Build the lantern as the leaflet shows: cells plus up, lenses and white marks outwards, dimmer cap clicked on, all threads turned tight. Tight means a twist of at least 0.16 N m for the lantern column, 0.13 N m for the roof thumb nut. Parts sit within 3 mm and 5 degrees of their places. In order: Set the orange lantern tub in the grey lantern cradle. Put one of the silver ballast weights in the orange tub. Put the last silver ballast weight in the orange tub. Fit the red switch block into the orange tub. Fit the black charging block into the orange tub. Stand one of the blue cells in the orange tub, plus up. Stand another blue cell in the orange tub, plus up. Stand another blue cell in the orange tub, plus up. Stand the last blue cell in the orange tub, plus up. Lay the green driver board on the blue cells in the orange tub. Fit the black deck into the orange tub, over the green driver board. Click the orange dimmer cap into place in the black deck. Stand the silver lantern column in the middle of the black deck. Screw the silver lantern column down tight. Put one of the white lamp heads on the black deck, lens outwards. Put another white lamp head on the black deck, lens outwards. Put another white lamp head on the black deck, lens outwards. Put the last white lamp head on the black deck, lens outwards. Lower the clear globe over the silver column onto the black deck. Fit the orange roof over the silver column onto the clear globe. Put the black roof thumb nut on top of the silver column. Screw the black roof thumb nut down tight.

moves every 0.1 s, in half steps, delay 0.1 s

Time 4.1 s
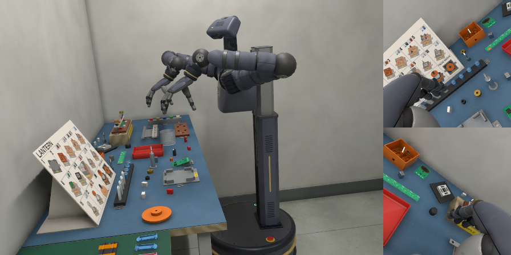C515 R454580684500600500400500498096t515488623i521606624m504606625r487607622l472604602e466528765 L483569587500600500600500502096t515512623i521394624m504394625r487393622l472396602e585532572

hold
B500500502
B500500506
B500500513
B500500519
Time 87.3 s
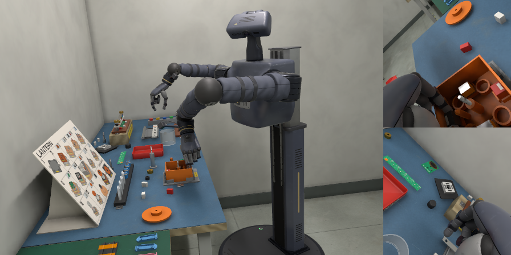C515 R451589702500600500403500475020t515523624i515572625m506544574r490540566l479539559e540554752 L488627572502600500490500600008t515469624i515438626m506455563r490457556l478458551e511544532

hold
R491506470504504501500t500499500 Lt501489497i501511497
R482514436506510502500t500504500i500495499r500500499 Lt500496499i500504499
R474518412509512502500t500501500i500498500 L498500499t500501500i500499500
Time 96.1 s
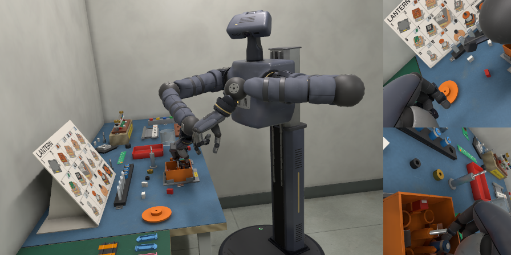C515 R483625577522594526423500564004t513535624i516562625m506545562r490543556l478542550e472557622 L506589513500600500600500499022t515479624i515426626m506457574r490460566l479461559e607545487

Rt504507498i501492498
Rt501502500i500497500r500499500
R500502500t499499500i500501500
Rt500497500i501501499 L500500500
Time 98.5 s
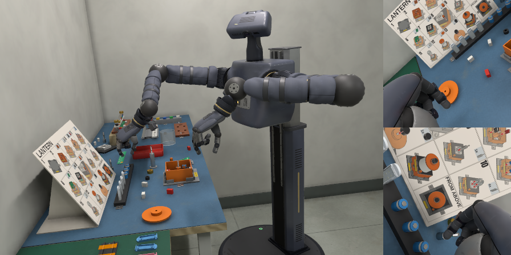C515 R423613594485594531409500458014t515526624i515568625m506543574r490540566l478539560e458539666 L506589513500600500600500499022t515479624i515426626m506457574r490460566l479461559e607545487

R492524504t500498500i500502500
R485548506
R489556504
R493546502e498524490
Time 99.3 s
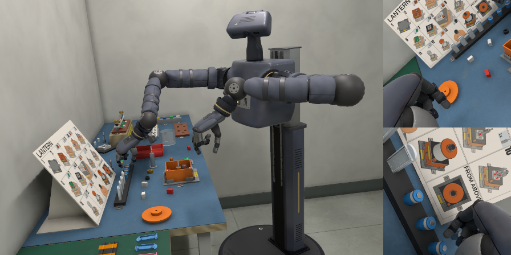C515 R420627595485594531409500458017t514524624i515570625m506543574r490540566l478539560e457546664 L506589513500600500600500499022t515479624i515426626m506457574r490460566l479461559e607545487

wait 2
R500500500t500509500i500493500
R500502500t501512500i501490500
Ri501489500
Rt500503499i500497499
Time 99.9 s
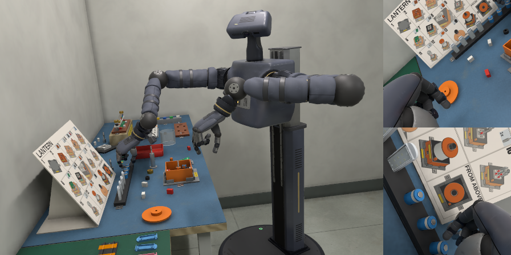C515 R420627595485594531409500458008t515531624i515564625m506543574r490540566l478539560e457547664 L506589513500600500600500499022t515479624i515426626m506457574r490460566l479461559e607545487

Rt501506498i501495498m500500498r500500498l500501498
Rt501511496i501491496m500500497r500500497l501500497
Ri501491497m500500497r500500497l501501497
R502498501i501490497m500500497r500500497l501501497
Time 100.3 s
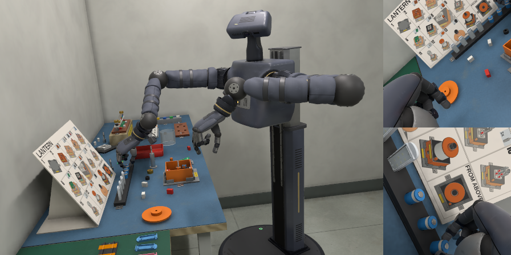C515 R420627595485594531409500458004t515533624i516562625m506543572r490540564l479539557e457547664 L506589513500600500600500499022t515479624i515426626m506457574r490460566l479461559e607545487

R502492501m500500497r500500497
R500484500m500500497r500500497l500500498
R500476500m500500497r500500497l500500498
R500466500
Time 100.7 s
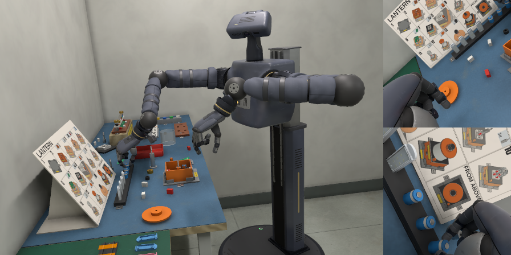C515 R420625595485594531409500458004t515534624i515562625m507543569r490540560l479540554e457545665 L506589513500600500600500499022t515479624i515426626m506457574r490460566l479461559e607545487

R504450498m500500497r500501497l500501498
R513440497500496500500e504464511
R543444486500488500500m500500497l500501498e506458505
R577456472500480500500m500501498r499501499
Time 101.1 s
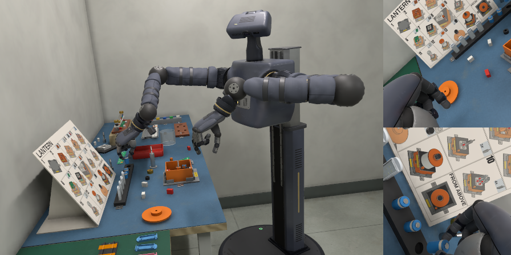C515 R422614595484594531410499456004t515534624i515562625m507544565r490541557l479541552e458538667 L506589513500600500600500499022t515479624i515426626m506457574r490460566l479461559e607545487

R596470465501478498500
R599480464501478498500
R599488464500476500500m500501499r500502499
R599494464500476500500e508486462
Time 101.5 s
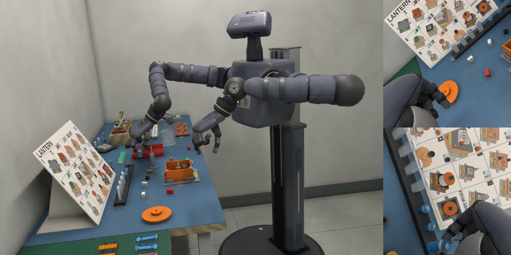C515 R443608587479594528419500441004t515534624i515562625m507545564r490542556l478542551e459534663 L506589513500600500600500499022t515479624i515426626m506457574r490460566l479461559e607545487

R599498464501478498500e510486454
R596504465501478498500
R588520468500478500500
R573536474500480500500
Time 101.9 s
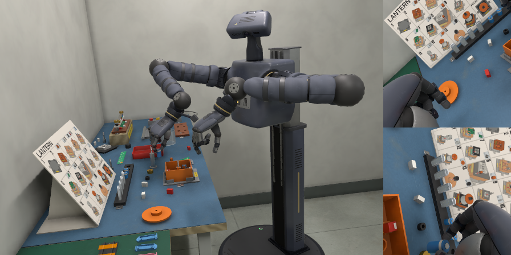C515 R461608580475594525429500430005t515534624i515562625m507545563r490543556l478542551e461533655 L506589513500600500600500499022t515479624i515426626m506457574r490460566l479461559e607545487

R543548486
R514550496e498526483
R500542500
R499530502
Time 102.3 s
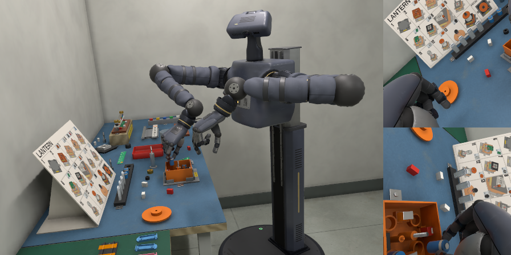C515 R471618576473594523435500424005t515534624i515562625m507545563r490543556l478542551e461539647 L506589513500600500600500499022t515479624i515426626m506457574r490460566l479461559e607545487

R500516503
hold
R500500500
hold
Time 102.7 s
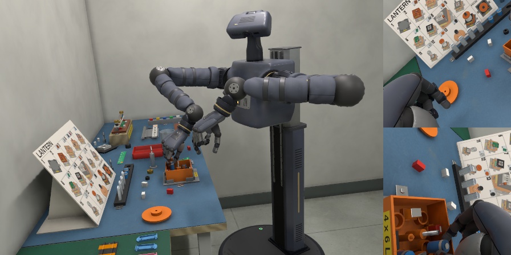C515 R471621576473594522435500424005t515534624i515562625m507545563r490543556l478542551e461541647 L506589513500600500600500499022t515479624i515426626m506457574r490460566l479461559e607545487

hold
R499504502498498499500
R500508503496498499500
R502510504496498499500
R499508502
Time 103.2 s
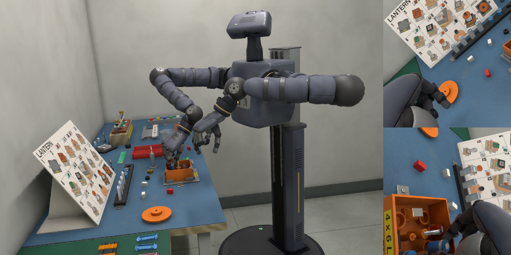C515 R471623576474594520436499423005t515534624i515562625m507545563r490543556l478542551e460542648 L506589513500600500600500499022t515479624i515426626m506457574r490460566l479461559e607545487

R497506500
R497504500
R497504500t500509497
R499504502
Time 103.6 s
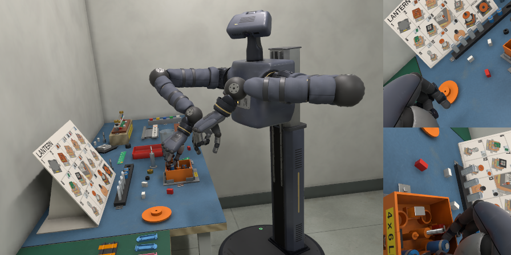C515 R471624576474594520436499423005t515534624i515562625m507545563r490543556l478542551e460543648 L506589513500600500600500499022t515479624i515426626m506457574r490460566l479461559e607545487

R500504500
R500506500
R500506500
hold
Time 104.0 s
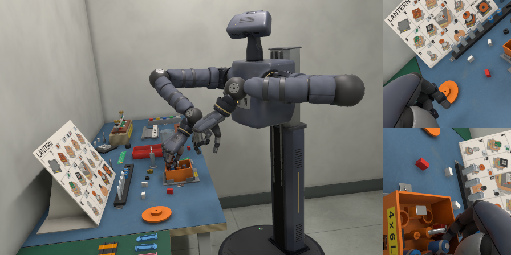C515 R471625576474594520436499423005t515533624i515561625m507545563r490543556l478542551e460544648 L506589513500600500600500499022t515479624i515426626m506457574r490460566l479461559e607545487

R502502501
hold
hold
hold
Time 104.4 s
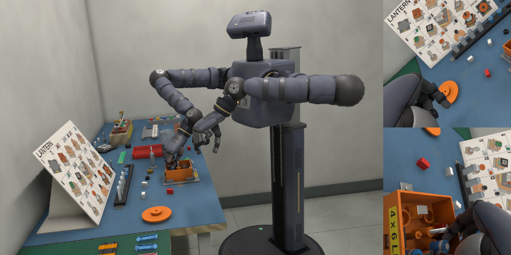C515 R471625577474594520436498423005t515533624i515561625m507545563r490543556l478542551e460544648 L506589513500600500600500499022t515479624i515426626m506457574r490460566l479461559e607545487

R500502500t500507498i501493498 L500496500i500503499
Rt500502500i500498500 L500494500t500495500i500507499r500500499
Rt500499500i500501500 Lt500497500i500503500r500501500
R500500500t500498500i500502500 L495500503t500496499i500504499r500500499
R500486500t500497500i500504500 L474510523497506500500t500501500i500499500r500500501
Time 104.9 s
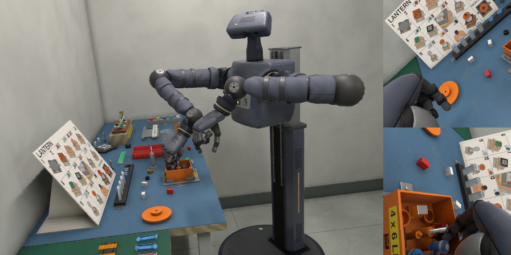C515 R471625577474594520436498423007t515532624i515562625m507545563r490543556l478542551e460544648 L506588513500600500600500499017t515476624i515431625m506457574r490460566l479461559e606544487

R500468500e502474504 L448520545493512499500t500501500
R496448505498500499500t500497500m500500502r500499501l500499501e500458518 L431522562490516500500
R493434512497500497500m500499505r500499502l501497503 L422520570492518501500
R484430539495500493500t501498500i500501500m500500506r500498506l500498505 L419518574492520501500
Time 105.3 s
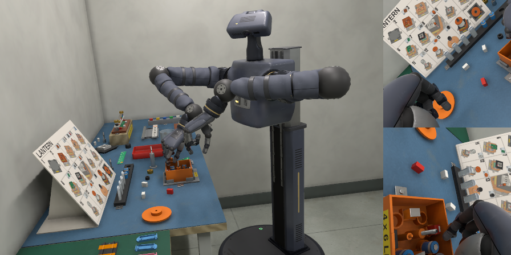C515 R470617577474595519436498423012t515528624i515566625m507545564r490543556l478541551e460537652 L494592523500600495599500489018t515476624i515430625m506457574r490460567l479461559e587534486

R475434565495500491500m500497505r500499504 L419518574490520502500e382460518
R469444586493502489500t500499500m500498504r500497504l500500502 L418518575489520504500e382468528
R465454593492502491500i500501500m499500505r500498503l501500502 L418518575491520505500e387480534
R464462595493500489500r500499503 L419518574492520504500e393488539
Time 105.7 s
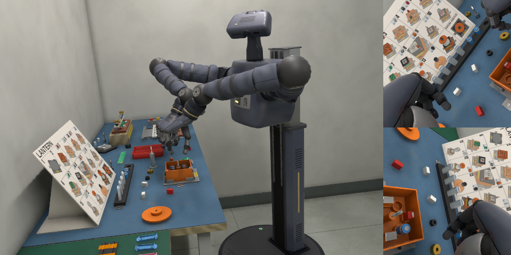C515 R465604592480597515436499423012t515527624i515567625m507542571r490540562l478539556e460531678 L477596539497599488597499474018t515476624i515430625m506457574r490460567l479461559e561527492

R464468595493500489500m500500502 L419516571492518504500e395496546
R466470596493500489500m500500501r500500502l500500502 L419518571491518505500e401502551
R464472597493500489500m500500501r500500502 L421520572491520505500e408506556
R463472599493502489500r500501501l500500502 L421520572491520505500e414512558
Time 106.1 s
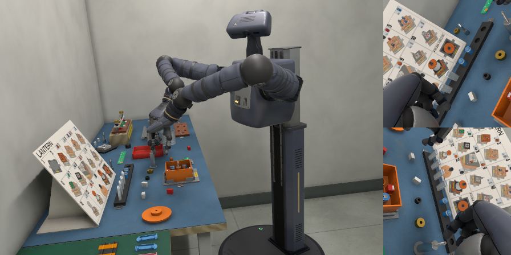C515 R458597612488599509436499423013t515527624i516568625m506543573r490539565l479539558e470533709 L459601554493598482592499461018t515476624i515430625m506457574r490460567l479461559e539527504

R464474597493502489500r500501501 L420520569492520506500e417518564
R463476596493500489500 L420522569492520506500e427520564
R464478595493500489500 L420524569492518506500e430526570
R467480584494500492500 L420528569492518506500e432536574
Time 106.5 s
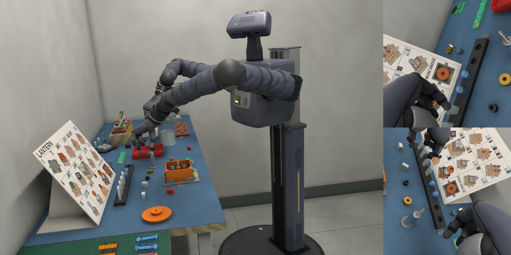C515 R450592633496600503435500424014t515527624i516568625m506543574r490540566l478539560e486542732 L442605570487597477585499448018t515476624i515430625m506457574r490460567l479461559e522532519

R474482567495500493500 L424532565491520508500e441538573
R485490537 L433532554494518508500e452540564
L446530541495514506500e466534555
L469518522e483520530
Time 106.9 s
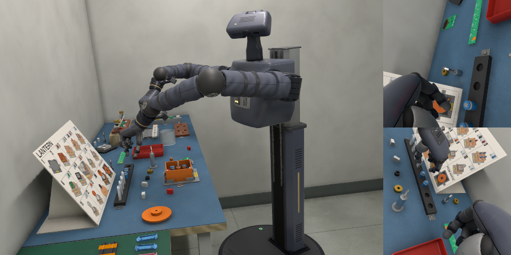C515 R446589645500600499435499424014t515527624i516568625m506543574r490540566l478539560e493546738 L427612584480595475578499437018t515476624i515430625m506457574r490460567l479461559e512540533

Le496506507
hold
L501498498
hold
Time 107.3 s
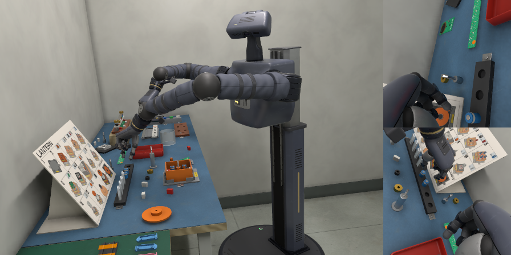C515 R446589645500600500435500424014t515527624i516568625m506543574r490540566l478539560e493546737 L424613586478594474576500435018t515476624i515430625m506457574r490460567l479461559e511541534

hold
L498500499
R500500500
hold
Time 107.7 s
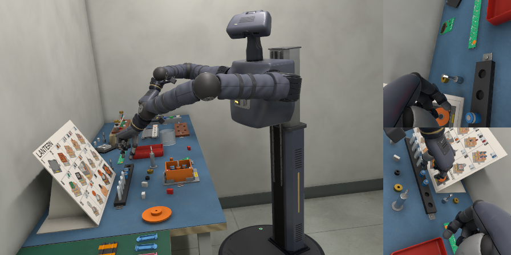C515 R446589645500600500435500424014t515527624i516568625m506543574r490540566l478539560e493546737 L424613585478594474576500435018t515476624i515430625m506457574r490460567l479461559e511541534

hold
L491524498
L483548499
L486554499
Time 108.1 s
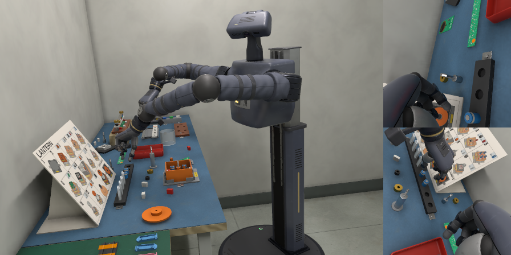C515 R446589645500600500435500424014t515527624i516568625m506543574r490540566l478539560e493546737 L422618586478594474576500435018t515476624i515430625m506457574r490460567l479461559e510545536

L493544499
L497534500
L500524500
L501512498
